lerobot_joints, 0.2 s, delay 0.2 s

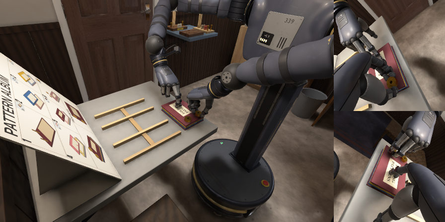R joints 93 53 -117 105 124 -40 -65, 454 -155 36, 2 5 -100, -4 100 5, 96, tips 15 -12 123, 24 106 124, 7 107 125, -10 41 66, -21 39 60. L joints 103 25 -127 114 79 -20 14, 416 -12 43, 0 1 -100, -18 98 1, 18, tips 15 -30 124, 23 -63 126, 6 -63 126, -10 -42 57, -22 -41 51. Torso joints 691. Base. Camera 800 366 451, -42 -67 -61, -86 51 4
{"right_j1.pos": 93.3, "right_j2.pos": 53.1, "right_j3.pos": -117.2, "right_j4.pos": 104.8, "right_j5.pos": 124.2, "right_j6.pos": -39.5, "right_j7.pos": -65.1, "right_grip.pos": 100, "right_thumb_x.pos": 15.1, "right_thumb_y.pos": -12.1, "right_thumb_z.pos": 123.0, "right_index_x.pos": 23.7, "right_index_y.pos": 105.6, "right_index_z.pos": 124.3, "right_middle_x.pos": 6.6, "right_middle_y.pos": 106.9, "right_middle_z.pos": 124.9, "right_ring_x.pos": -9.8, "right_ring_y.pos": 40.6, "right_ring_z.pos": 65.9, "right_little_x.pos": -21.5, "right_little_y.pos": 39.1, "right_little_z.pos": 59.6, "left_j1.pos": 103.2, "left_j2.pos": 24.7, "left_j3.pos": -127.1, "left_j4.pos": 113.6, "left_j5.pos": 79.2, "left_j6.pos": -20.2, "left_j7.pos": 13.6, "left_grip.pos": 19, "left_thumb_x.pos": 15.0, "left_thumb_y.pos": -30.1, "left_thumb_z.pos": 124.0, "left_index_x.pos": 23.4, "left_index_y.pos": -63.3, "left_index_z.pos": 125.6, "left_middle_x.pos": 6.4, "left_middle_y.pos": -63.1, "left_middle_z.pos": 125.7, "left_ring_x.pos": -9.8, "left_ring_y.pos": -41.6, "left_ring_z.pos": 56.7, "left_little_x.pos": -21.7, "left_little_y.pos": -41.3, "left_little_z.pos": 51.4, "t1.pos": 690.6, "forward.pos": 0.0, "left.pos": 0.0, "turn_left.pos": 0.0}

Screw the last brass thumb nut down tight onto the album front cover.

{"right_j1.pos": 94.3, "right_j2.pos": 51.5, "right_j3.pos": -119.2, "right_j4.pos": 104.3, "right_j5.pos": 122.0, "right_j6.pos": -39.9, "right_j7.pos": -62.2, "right_grip.pos": 92, "right_thumb_x.pos": 15.2, "right_thumb_y.pos": -11.4, "right_thumb_z.pos": 123.6, "right_index_x.pos": 23.9, "right_index_y.pos": 105.0, "right_index_z.pos": 124.7, "right_middle_x.pos": 6.3, "right_middle_y.pos": 97.5, "right_middle_z.pos": 127.5, "right_ring_x.pos": -9.8, "right_ring_y.pos": 40.6, "right_ring_z.pos": 66.1, "right_little_x.pos": -21.1, "right_little_y.pos": 39.2, "right_little_z.pos": 59.1, "left_j1.pos": 93.5, "left_j2.pos": 27.9, "left_j3.pos": -114.4, "left_j4.pos": 106.0, "left_j5.pos": 108.2, "left_j6.pos": -34.1, "left_j7.pos": -33.9, "left_grip.pos": 3, "left_thumb_x.pos": 16.5, "left_thumb_y.pos": -43.5, "left_thumb_z.pos": 120.2, "left_index_x.pos": 22.9, "left_index_y.pos": -55.9, "left_index_z.pos": 123.3, "left_middle_x.pos": 6.3, "left_middle_y.pos": -55.4, "left_middle_z.pos": 123.0, "left_ring_x.pos": -9.9, "left_ring_y.pos": -41.8, "left_ring_z.pos": 56.5, "left_little_x.pos": -21.3, "left_little_y.pos": -41.3, "left_little_z.pos": 51.2, "t1.pos": 686.2, "forward.pos": -0.1, "left.pos": 0.0, "turn_left.pos": 0.0}
